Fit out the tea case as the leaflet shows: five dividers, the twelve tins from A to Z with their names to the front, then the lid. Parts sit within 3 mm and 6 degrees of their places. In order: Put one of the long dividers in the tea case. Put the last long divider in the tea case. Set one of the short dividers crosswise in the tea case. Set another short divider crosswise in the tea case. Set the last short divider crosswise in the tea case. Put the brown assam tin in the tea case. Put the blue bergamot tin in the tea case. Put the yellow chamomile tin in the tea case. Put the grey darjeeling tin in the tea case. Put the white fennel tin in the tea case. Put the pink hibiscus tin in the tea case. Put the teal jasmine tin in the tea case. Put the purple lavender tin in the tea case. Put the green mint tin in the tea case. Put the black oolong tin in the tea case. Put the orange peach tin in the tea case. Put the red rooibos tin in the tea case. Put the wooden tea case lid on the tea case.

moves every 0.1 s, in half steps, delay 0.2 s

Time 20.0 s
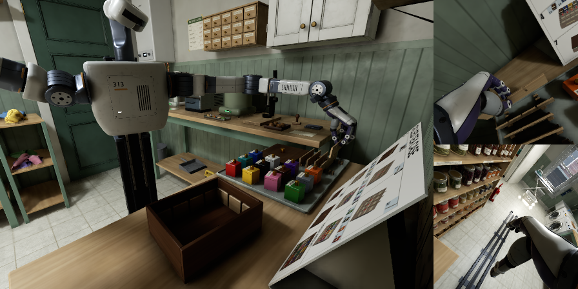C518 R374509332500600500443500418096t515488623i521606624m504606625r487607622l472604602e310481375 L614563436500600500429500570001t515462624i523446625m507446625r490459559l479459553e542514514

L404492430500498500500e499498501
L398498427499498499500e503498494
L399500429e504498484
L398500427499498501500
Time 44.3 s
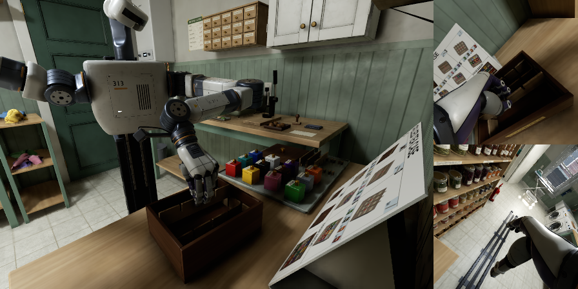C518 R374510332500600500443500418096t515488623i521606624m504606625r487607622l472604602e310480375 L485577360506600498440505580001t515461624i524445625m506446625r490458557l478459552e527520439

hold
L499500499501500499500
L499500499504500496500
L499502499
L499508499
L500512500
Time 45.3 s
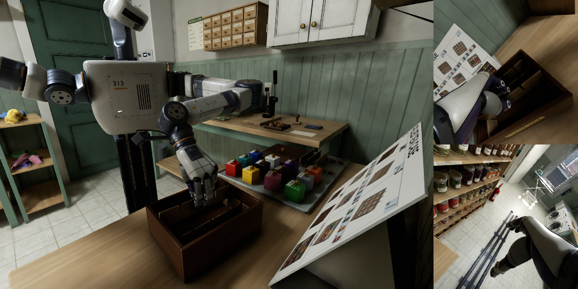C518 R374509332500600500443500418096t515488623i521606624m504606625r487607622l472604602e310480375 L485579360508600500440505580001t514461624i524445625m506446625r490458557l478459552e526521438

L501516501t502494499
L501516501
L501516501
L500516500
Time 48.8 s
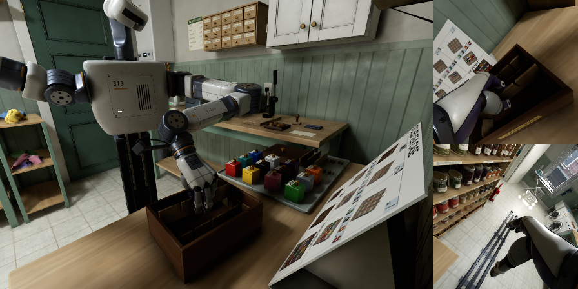C518 R374510332500600500443500418096t515488623i521606624m504606625r487607622l472604602e310480375 L485584360509600501440504580000t515461624i524446626m506446625r490458557l478459552e525524437

L500502500
hold
hold
Lt500497499i500501500m500502499
Lt500501500i500501500m500500501
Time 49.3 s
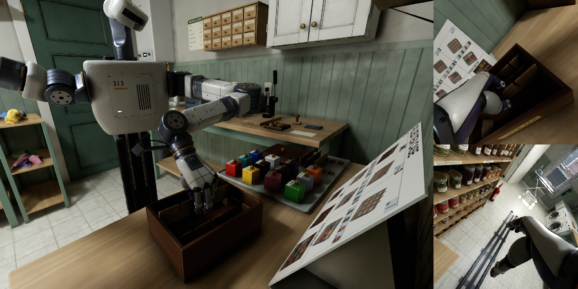C518 R374510332500600500443500418096t515488623i521606624m504606625r487607622l472604602e310480375 L485584360510600502440504580000t515461624i524446626m506446625r490458557l478459552e525524437

Lt500502500i500498500m500498500
Lt500504500i500494500m500496500
Lt500507500i500491500m500493500r500500502l500500501
Lt500505500i500494500r500500503l500501504
Li499497500m500497500r500500504
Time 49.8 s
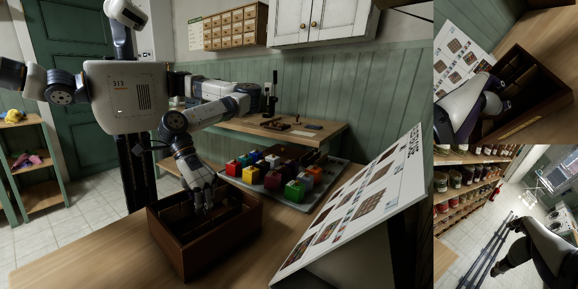C518 R374510332500600500443500418096t515488623i521606624m504606625r487607622l472604602e310480375 L485584360509600502440504580007t515464625i524442626m506443625r490458557l478459552e525524437

Lr500502506l501502505
L500498500r500502504
L500494500500500503500r500502503l501501503
L501486501497498506500r500500502
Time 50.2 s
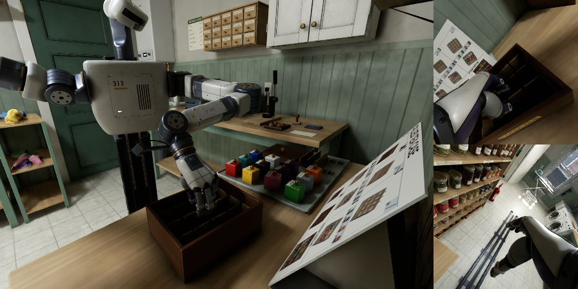C518 R374510332500600500443500418096t515488623i521606624m504606625r487607622l472604602e310480375 L485584360509600502440504580015t515468625i524438626m506439626r490459563l478460557e525524437

L503478503496498510500
L504472504496498513500
L504470504495498514500
L503474503495498511500
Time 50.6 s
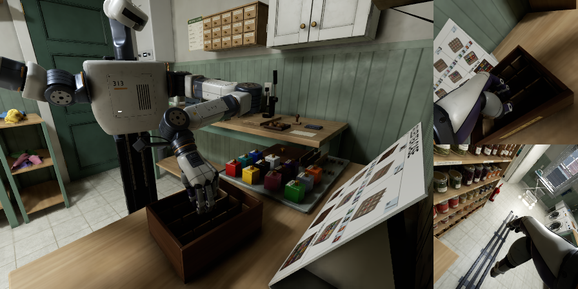C518 R374510332500600500443500418096t515488623i521606624m504606625r487607622l472604602e310480375 L485581360505600500439503579015t515468625i523438626m506439626r490460566l479461559e527523440

L500482503497498509500
L500490500
hold
hold
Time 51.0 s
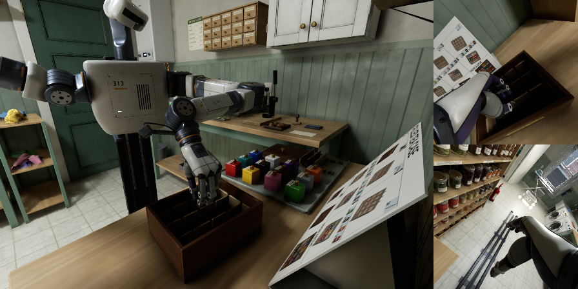C518 R374509332500600500443500418096t515488623i521606624m504606625r487607622l472604602e310480375 L485576361497600497438501578015t515468625i523438626m506439626r490460566l479461559e529522442

hold
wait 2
L501480501
L506462506e509476508
L522448515e518470522
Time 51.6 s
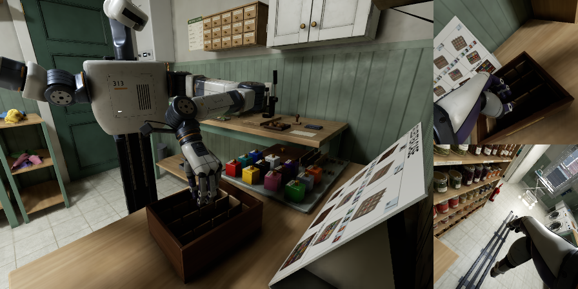C518 R374510332500600500443500418096t515488623i521606624m504606625r487607622l472604602e310480375 L485575361497600497438500578015t515468625i523438626m506439626r490460566l479461559e529522442

L539452529500498500500e528472540
L562468545e538482564
L579488559500498500500e543490582
L592498566500496500500e543494597
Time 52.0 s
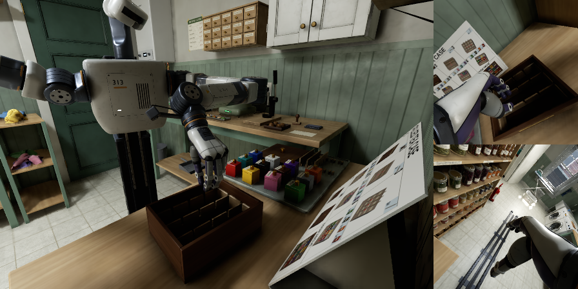C518 R373510332500600500443500418096t515488623i521606624m504606625r487607622l472604602e310480375 L493566366497600497437501578015t515468625i523438626m506439626r490460566l479461559e534517450

L596500570e539498607
L598500571503498500500e534498612
L597500573503498500500e524494608
L596500570501496499500e517492607
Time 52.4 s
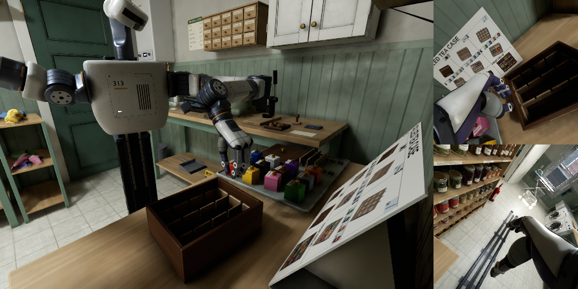C518 R374509332500600500443500418096t515488623i521606624m504606625r487607622l472604602e310480375 L512566380497600497436500577015t515468625i523438626m506439626r490460566l479461559e543516471

L596500570
L596502570501498499500
L599500573501498499500
L598500571500496500500
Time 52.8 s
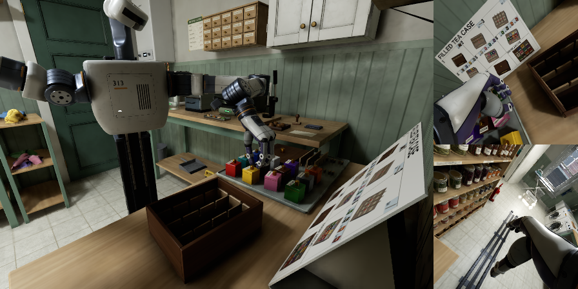C518 R374510332500600500443500418096t515488623i521606624m504606625r487607622l472604602e310480375 L531566394498600498434500575015t515468625i523438626m506439626r490460566l479461559e545515493

L598500571500496500500
L596500570501496499500
L596500570
L596500570501498499500
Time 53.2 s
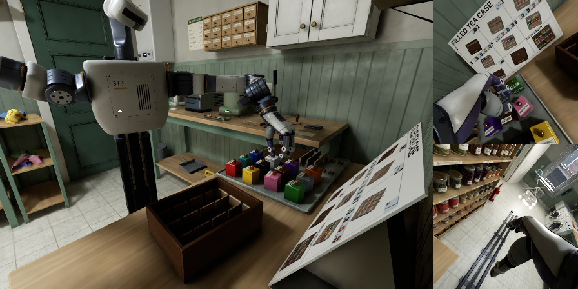C518 R374510332500600500443500418096t515488623i521606624m504606625r487607622l472604602e310480375 L551566409499600499433500574015t515468625i523438626m506439626r490460566l479461559e543514511

L598500571
L598500571500496500500
L596500570500496500500
L598500571501496499500
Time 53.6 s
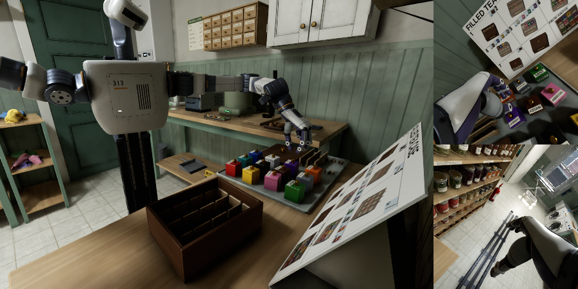C518 R374509332500600500443500418096t515488623i521606624m504606625r487607622l472604602e310480375 L571566423499600499431500573015t515468625i523438626m506439626r490460566l479461559e539513523

L596500570
L598508571501496499500
L595518568
L589532566
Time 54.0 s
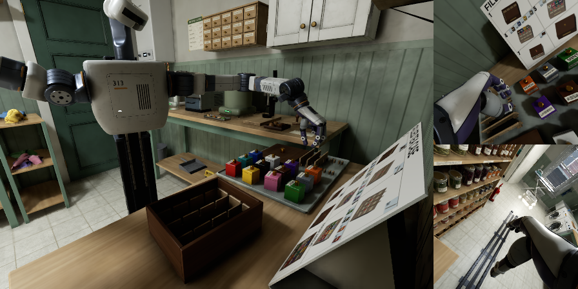C518 R373510332500600500443500418096t515488623i521606624m504606625r487607622l472604602e310480375 L591566437499600500430499571015t515468625i523438626m506439626r490460566l479461559e536513528

L579546559500498497500
L559552542
L539552529501498499500
L520540514
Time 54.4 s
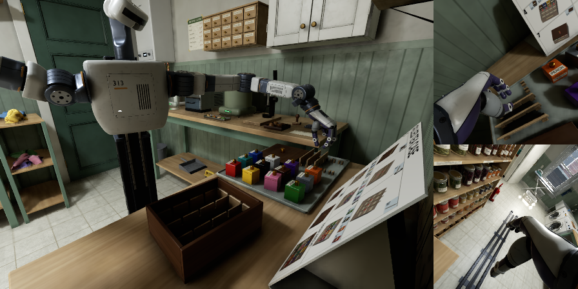C518 R374509332500600500443500418096t515488623i521606624m504606625r487607622l472604602e310480375 L606574448500600500429500570015t515468625i523438626m506439626r490460566l479461559e537513527

L506524503
L500512500
hold
hold
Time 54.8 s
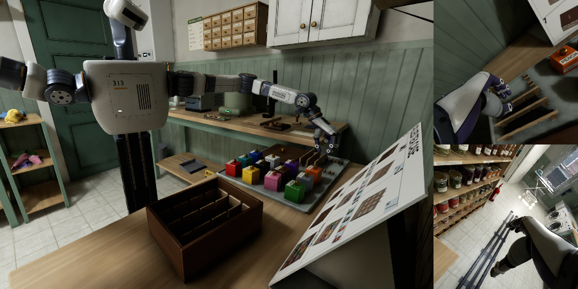C518 R374510332500600500443500418096t515488623i521606624m504606625r487607622l472604602e310480375 L609580450500600500429500570015t515468625i523438626m506439626r490460566l479461559e537514526

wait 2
L500506500
L497514500
L497526500500502500500
L499532499t500494500i500506500m500505500
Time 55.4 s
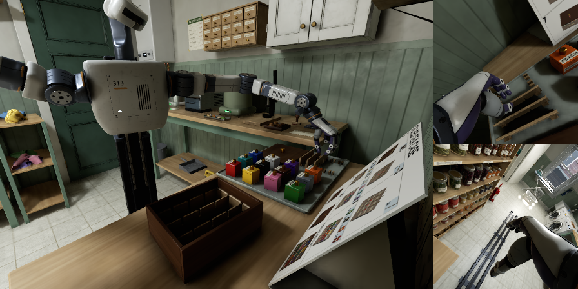C518 R374510332500600500443500418096t515488623i521606624m504606625r487607622l472604602e310480375 L609581450500600500429500570015t515468625i523438626m506439626r490460566l479461559e537515526

L500530500
L500522500t500494500i500507500m500506500
L500512500t500495500i500507500m500506500
Lt500495500i500506500m500506500
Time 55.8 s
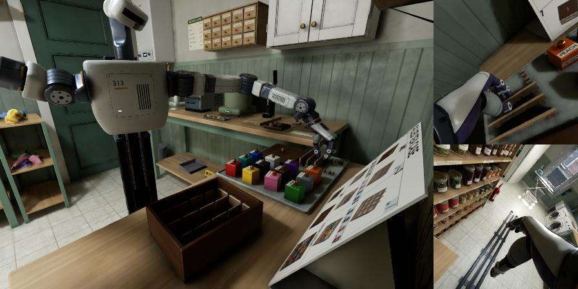C518 R374510332500600500443500418096t515488623i521606624m504606625r487607622l472604602e310480375 L609587450500600500429500571006t515463625i524443626m506443626r490460566l479461559e538515525

Lt500496499i500503499m500501499
Lt501491496i499504497m500502497r500500498l500500498
Lr500500497l501500497
Lt501489497i498507498m500506498
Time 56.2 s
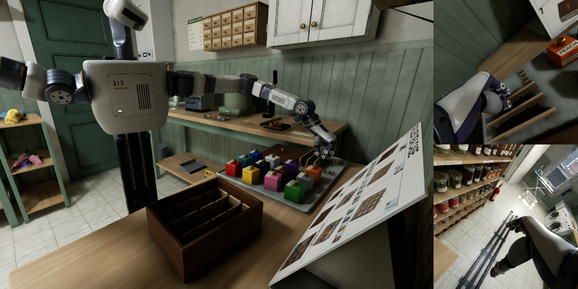C518 R373510332500600500443500418096t515488623i521606624m504606625r487607622l472604602e310480375 L609588450500600500429500571002t515463625i524446627m506446626r490460566l479461559e538516525

Lt501490498r500500497l501499497
hold
L500498500m499505498r500500497l500500498
L500484500r500500497l500500498
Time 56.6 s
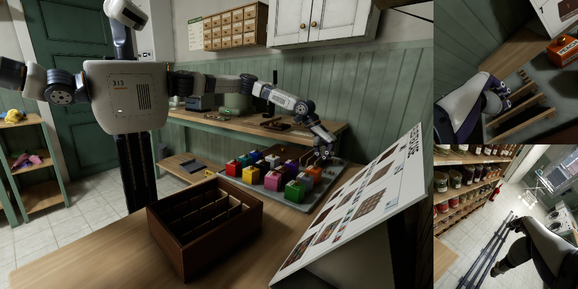C518 R374510332500600500443500418096t515488623i521606624m504606625r487607622l472604602e310480375 L609588450500600500429500571001t515462625i524446626m507446626r490460562l479460556e538516525

L500464500
L499432499
L494406497497502500500r500499499l500499499
L483392486497506500500
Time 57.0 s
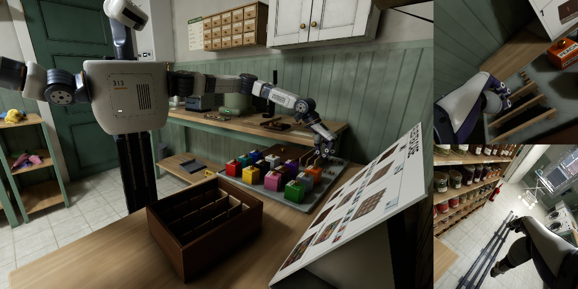C518 R374510332500600500443500418096t515488623i521606624m504606625r487607622l472604602e310480375 L609583450500600500429500571001t515462625i524446626m506446626r490460559l479460553e537514526

L467402474500512500500
L445428456500520500500r500499499
L426456441500528500500
L412482430499532501500
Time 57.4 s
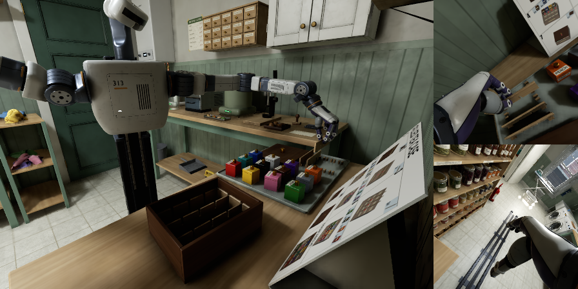C518 R373509332500600500443500418096t515488623i521606624m504606625r487607622l472604602e310480375 L604563447501600499433501574001t515462625i524446626m506446626r490459558l478459553e536512529

L408496426499534501500
L405500423499536501500
L405500423499536501500
L405500423499534501500
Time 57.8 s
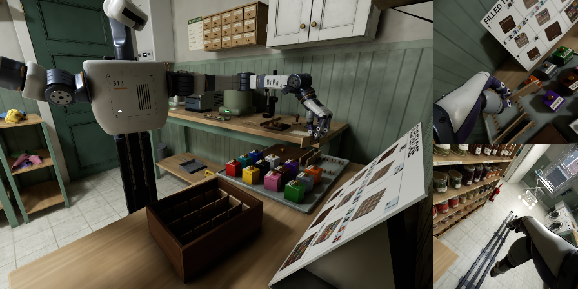C518 R374510332500600500443500418096t515488623i521606624m504606625r487607622l472604602e310480375 L586560433500600499452501587001t515462625i524446626m506446626r490458558l478459553e537513527

L406500424500534500500
L405500423497534500500e519504457
L406502424497534500500e517502453
L405500423497536500500
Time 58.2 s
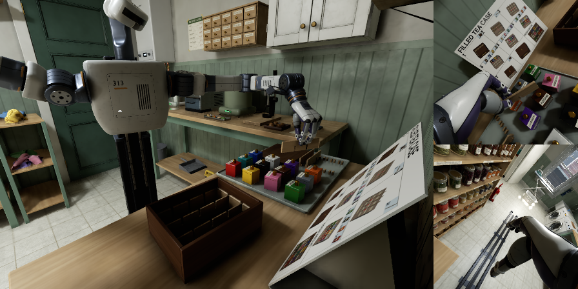C518 R374509332500600500443500418096t515488623i521606624m504606625r487607622l472604602e310480375 L567560417500600498474502597001t515462625i524446626m506446626r490458558l478459553e540514519

L403500425500536500500
L403500425499534501500
L406500424499534501500
L406500424499534501500e511508422
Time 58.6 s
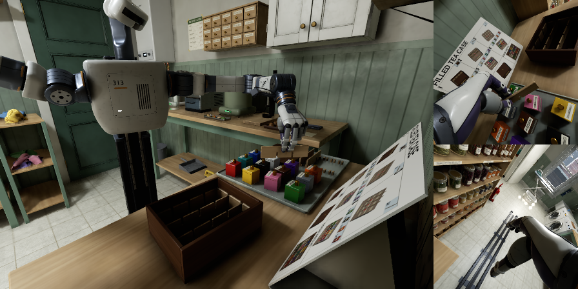C518 R374510332500600500443500418096t515488623i521606624m504606625r487607622l472604602e310480375 L548560402500600497499503600001t515462625i524446626m506446626r490458558l478459553e543516507

L406500424497534500500e508502416
L405500423497534500500
L406500424499534499500
L403502425500536500500
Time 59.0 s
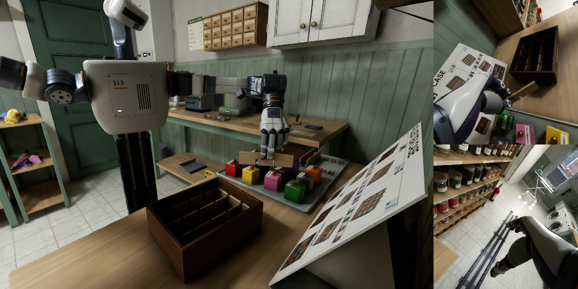C518 R374510332500600500443500418096t515488623i521606624m504606625r487607622l472604602e310481375 L528560387499600496522504597001t515462625i524446626m506446626r490458558l478459553e545517490

L406508427499534501500
L416516431497530500500
L425522440497526500500
L447522457499520501500e482510441
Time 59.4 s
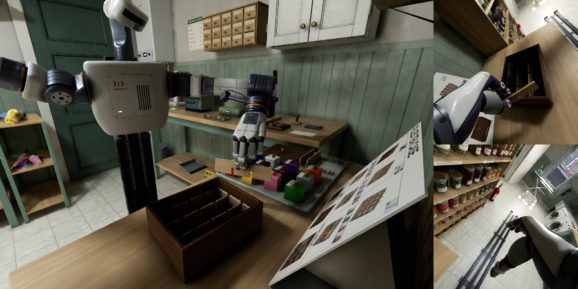C518 R374509332500600500443500418096t515488623i521606624m504606625r487607622l472604602e310481375 L509561372498600496545504589001t515462625i524446626m506446626r490458558l478459553e542520471

L467516474499512501500t502489496m500504498
L486508489499506499500
hold
hold
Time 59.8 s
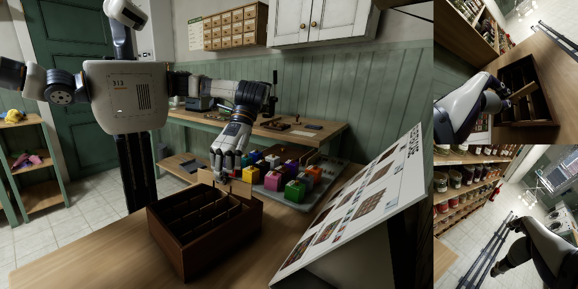C518 R374510332500600500443500418096t515488623i521606624m504606625r487607622l472604602e310480375 L500565364497600496556505583001t515462625i524446626m506446626r490458558l478459553e539522462

hold
hold
L499500499500498500500
L499502499500498497500
L497510497501498496500
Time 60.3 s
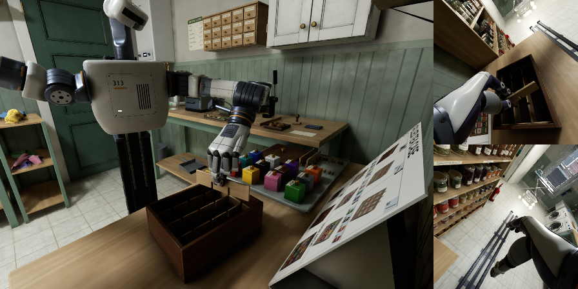C518 R374510332500600500443500418096t515488623i521606624m504606625r487607622l472604602e310480375 L499565363498600496556505583001t515462625i524446626m507446626r490458558l478459553e539522462

L497520497503498494500
L499530499
L500536500
L501534501500502500500
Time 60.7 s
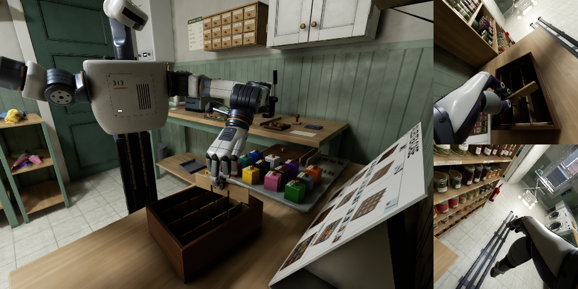C518 R373510332500600500443500418096t515488623i521606624m504606625r487607622l472604602e310480375 L499568363501600497555502584001t515462625i524446626m507446626r490458558l478459553e539523461

L500526500500508500500
L500514500500520500500
L500506500500530500500
L500502500500534500500
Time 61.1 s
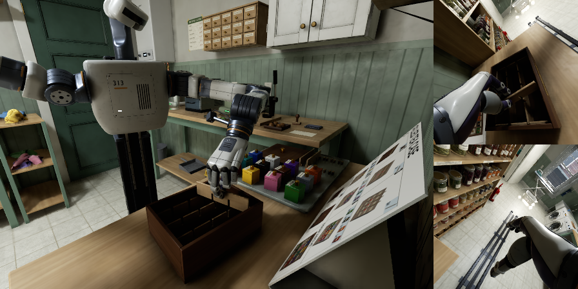C518 R374509332500600500443500418096t515488623i521606624m504606625r487607622l472604602e310480375 L499574363500600497560502580001t515462625i524446626m507446626r490458558l478459553e538526460

L500502500500532500500
L500500500500524500500
hold
L500500500500504500500
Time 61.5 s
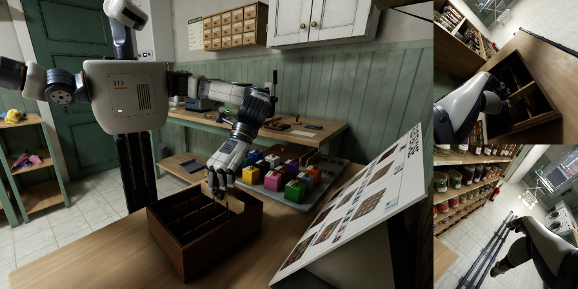C518 R374510332500600500443500418096t515488623i521606624m504606625r487607622l472604602e310480375 L499574363500600497575502566001t515462625i524446627m507446626r490458558l478459553e537528458

L500500500
hold
hold
hold
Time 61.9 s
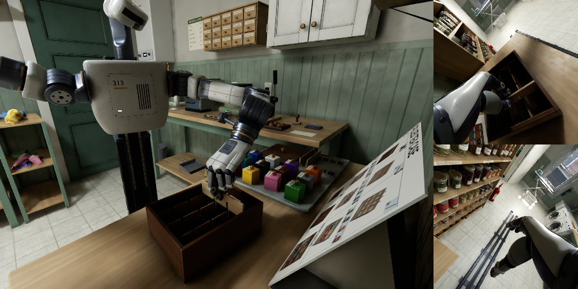C518 R374510332500600500443500418096t515488623i521606624m504606625r487607622l472604602e310480375 L499574363500600497577502564001t515462625i524446627m507446626r490458558l478459553e537528457

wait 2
L500500500500500503500t503490497m499505498
hold
L503502500499502504500
L503506500499502504500
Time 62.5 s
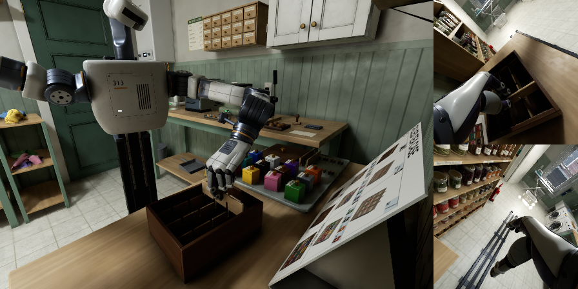C518 R374510332500600500443500418096t515488623i521606624m504606625r487607622l472604602e310480375 L499574363499600497577503564001t516462625i524446626m506446626r490458558l478459553e537528457

L503510500
L500512500
L499510499
L499508499e500496497
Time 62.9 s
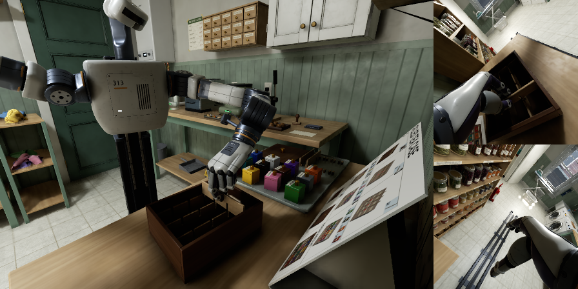C518 R374510332500600500443500418096t515488623i521606624m504606625r487607622l472604602e310480375 L499575363497600496577505564001t516462625i524446627m506446626r490458558l478459553e536529457

L500504500
hold
hold
hold
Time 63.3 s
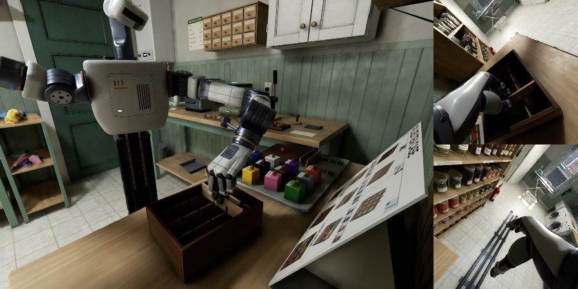C518 R374510332500600500443500418096t515488623i521606624m504606625r487607622l472604602e310480375 L499577363497600496577505563001t516462625i524446626m506446626r490458558l478459553e536529457

L500502500
L500506500
L500512500
L500512500
L500512500
